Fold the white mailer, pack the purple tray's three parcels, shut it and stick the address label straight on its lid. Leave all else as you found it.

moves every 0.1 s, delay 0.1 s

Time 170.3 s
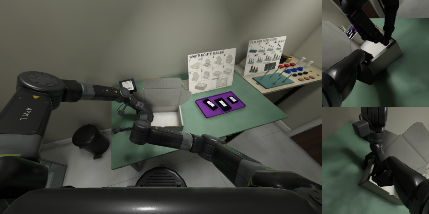C552 R477636328499598518497482598000t514543623i522552626m504553624r487551621l473553609e554616286 L475654349503600500400503508027t515474624i521433625m504432625r488432621l472429609e411557310 E500552

hold
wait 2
Rt501503499i500498499 L500483497l500501500
L500466496e486481494
L500454496e484472492
L499454494499499499500
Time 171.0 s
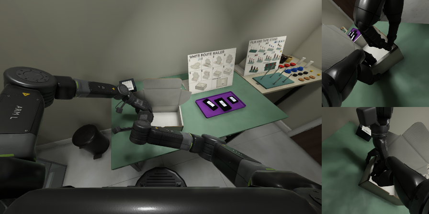C552 R477636328499598518497482598000t514543623i522552626m504553625r487551621l473553609e554616286 L475646349504600500400504508027t515474624i521433625m504432625r488432621l472430609e408553309 E500552

Rt501503499 L492457492497494498500
L482465490495488496500e469485479
R500501501500501500500 L475477490494484495500
R499503502 L472486490494483495500
R499506501500501500500 L472493490493483495500e469504473
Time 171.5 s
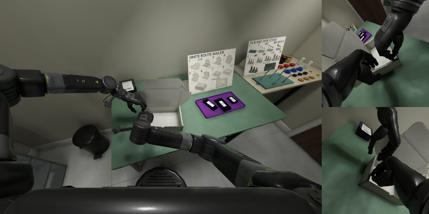C552 R477637329500598518498482598000t514543623i522552626m504553625r487551621l473553609e554616286 L467630345510599495401509491027t515474624i521433625m504432625r488432621l472430609e395543301 E500552

R502507500 L472493491493482494500e468509470
R503508499 L472494490493482494500e469511468
R504511499 L471493491493482494500e471510467
R504513499 L471495490493483494500
R504514499 L471494491493483494500
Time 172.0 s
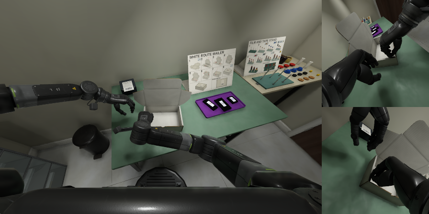C552 R477638330498598519499481598000t514543623i522551625m504553625r487551621l473553609e554616286 L453626341522597488410516459027t515474624i521433625m504432625r488432621l472430609e380546287 E500552

L472494492493482495500e479505467
L472494492493482495500e482506465
L472495492493483495500e484508464
L471494492493483494500e485509463
L471495491493482494500e486506463
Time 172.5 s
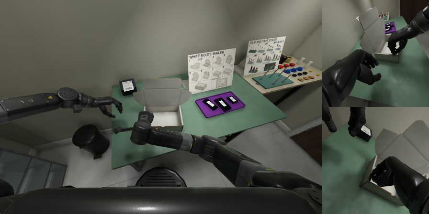C552 R477638330498598520499480598000t513543623i522551625m504553625r487551621l473553609e555616286 L440623336534593486426518435027t515474624i521433625m504432625r488432621l472430609e370549270 E500552

L471495491493482494500
L472494491493483494500
L473495492494484495500
L483497495496489497500
hold
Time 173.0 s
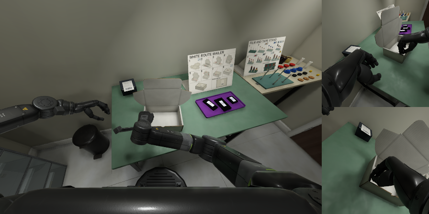C552 R477638330498598520499480598000t513543623i522551625m504553625r487551621l473553609e555616286 L425620331548587489453515413027t515474624i521433625m504432625r488432621l472430609e365551252 E500552

hold
hold
hold
L500499502
L500499504
hold
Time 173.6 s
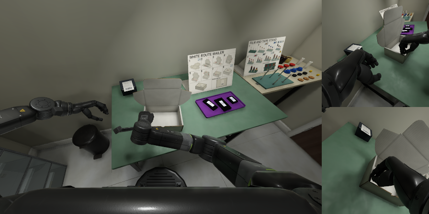C552 R477638330498598520499480598000t513543623i522551625m504553625r487551621l473553609e555616286 L424620331549587489455514412027t515474624i521433625m504432625r488432621l472430609e365552250 E500552

hold
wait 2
L502498504501500500500
Rt501502499 L504495508503500499500
L507491513506499498500
Re500502498 L510488518508499497500e501504504
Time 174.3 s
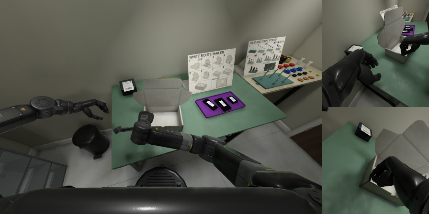C552 R477638330498598520499480598000t513543623i522551625m504553625r487551621l473553609e555616286 L424620332549587490455515412027t515474624i521433625m504432625r488432621l472430609e365552251 E500552

L513484523511498496500e501504505
L514481528513497496500e503506508
L514477532515495496500
L513476534516494496500
L512475536516492496500
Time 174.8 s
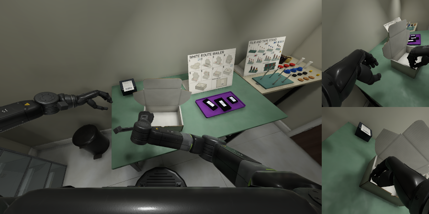C552 R477638330498598520499480598000t513543623i522551625m504553624r487551621l473553609e555616287 L430611345555583510460536416027t515474624i521433625m504432625r488432621l472430609e365553255 E500552

L510476537515490497500
Rt501503499 L507478536514487498500
L503482534511486499500
L499487531508485499500
L495493528504484500500e505520507
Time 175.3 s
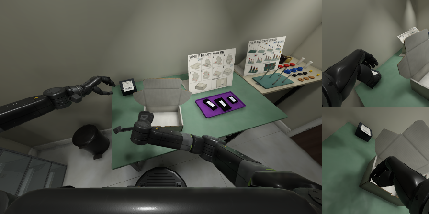C552 R477638330498598520499480598000t513543623i522551625m504553624r487551621l473553609e555616286 L434599363554575540477558422027t515474624i521433625m504432625r488432621l472430609e367559260 E500552

L493501522500484501500e505522505
L491508516495486502500e505522503
L491515509492488503500e505524500
L490519503489490503500e505524497
L491524497485492500500e505523496
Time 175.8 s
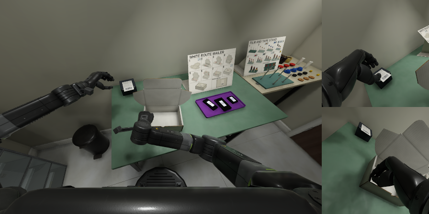C552 R477638330498598520499480598000t513543623i522551625m504553624r487551621l473553609e555616286 L430601373541577550496556417027t515474624i521433625m504432625r488432621l472430609e370569263 E500552

L492526492481493496500e505520496
L495526487478494493500e504517495
L499523483479496492500e504516495
L502520481481498492500e504514495
L504517481483500493500e503512495
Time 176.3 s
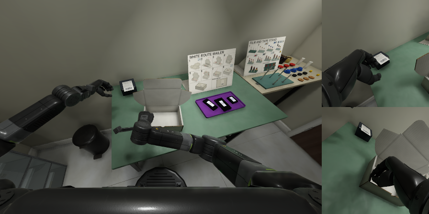C552 R477638330498598520499480598000t513543623i522551625m504553624r487551621l473553609e555616286 L426613367542586528509527404027t515474624i521433625m504432625r488432621l472430609e372579261 E500552

L505512483485501493500e503509496
Ri501500500 L505509486488502494500e503508497
Ri500499500 L504506489491502496500e502506497
Ri500500501 L503504494495501498500e501504498
L502501498498501499500
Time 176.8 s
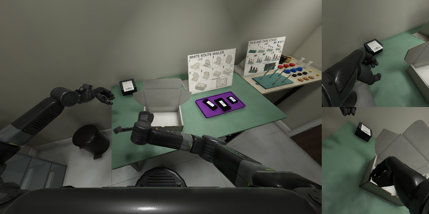C552 R477638330498598520499480598000t513543623i522550625m504553624r487551621l473553609e555616286 L428620358552585507509502400027t515474624i521433625m504432625r488432621l472430609e373584258 E500552

hold
hold
R503513499
Rt501503499i500501500
L505501504
L519505512
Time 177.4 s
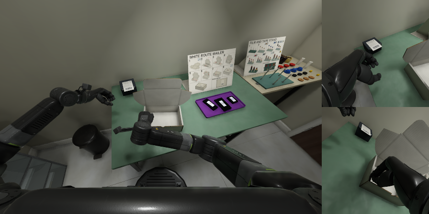C552 R477638330498598520499480598000t513542623i522550625m504553624r487551621l473553609e555616286 L428620357553585505508500400027t515474624i521433625m504432625r488432621l472430609e374584258 E500552

Rt501503499 L533508521499499500500
L541510526
L543510528
Rt501503499 L542510527
L539508525
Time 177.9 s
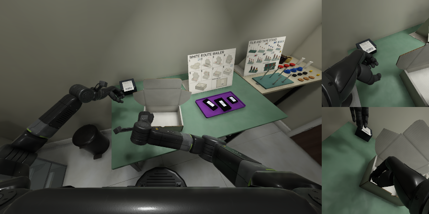C552 R477638330498598520499480598000t513542623i522549625m504553624r487551621l473553609e555616286 L443624366553585504509499400027t515474624i521433625m504432625r488432621l472430609e384594270 E500552

L532505520
L527502514
L524500506
L521500500
L513499499
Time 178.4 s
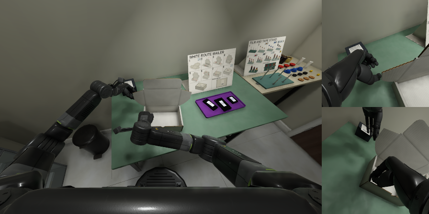C552 R477638330498598520499480598000t513542623i522549625m504553624r487551621l473553609e555616286 L459626374553585504509499400027t515474624i521433625m504432625r488432621l472430609e396599281 E500552

hold
Lt501500501
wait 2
Ri501502500
hold
Ri501503500 L501500500
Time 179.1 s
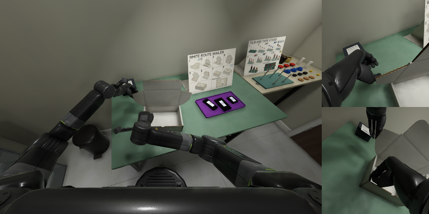C552 R477638330498598520499480598000t513542623i522549625m504553624r487551621l473553609e555616286 L462626374553585505509500400027t515474625i521433625m504432625r488432621l472430609e397600281 E500552

hold
Rt501503499
Lt500500499
hold
L501500500t500501499l500499500
L500500493500500498500t499508500i500494500m500494500r500494500l500494500
L499500482500499496500t499515500i500488500m500489500r500489500l500488500
L499500477501499494500t500520500i500486500m500486500r500488500l500486500
L501500477501500492500t500519499r500490500
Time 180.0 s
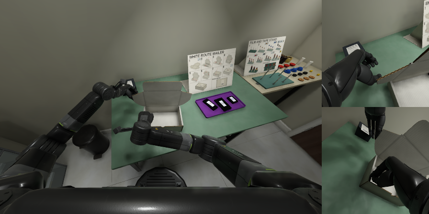C552 R477638330498598520499480598000t513542623i522549625m504553624r487551621l473553609e554616286 L461626370555584505510499400037t515479624i521427625m504427625r488427622l472424609e395601278 E500552

L503501481501500490500t500515499
L506501483501500489500t500511499
L509502486501500489500
L512501489500500489500t501505500
L514502492500500489500t501503500
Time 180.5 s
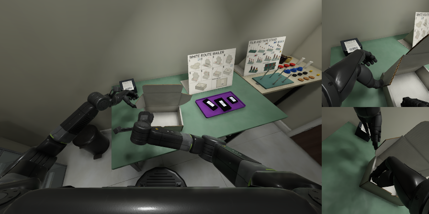C552 R477638330498598520499480598000t513542623i522549625m504553624r487551621l473553609e555616286 L464626361568573507510500401062t514495623i521418625m504417625r488417622l472415609e391604268 E500552

L517501495501500489500t502501501
L519502499501500489500t502500501
L520502502501500488500t502499501
L522502506501500489500t502498500
L524502509501500490500t501496500
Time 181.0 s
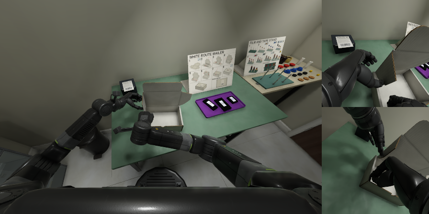C552 R477638330498598520499480598000t513542623i522549625m504553624r487551621l473553609e555616286 L472626359581558507510499400063t515495624i521418625m504417625r488417622l472415609e394609265 E500552

L524501514501500493500t501495500
L523501519t501495500
L519500523t500495500
Ri500502500 L515501524t500495500
L510501523t499495500
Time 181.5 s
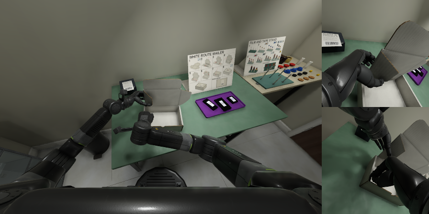C552 R477638330498598520499480598000t513542623i522549625m504553624r487551621l473553609e555616286 L483626366586550507509499400060t516492624i521418625m504417625r488417622l472415609e403613271 E500552

L507500520
L504500513t499496500
hold
L499500495e494499496
L496500484
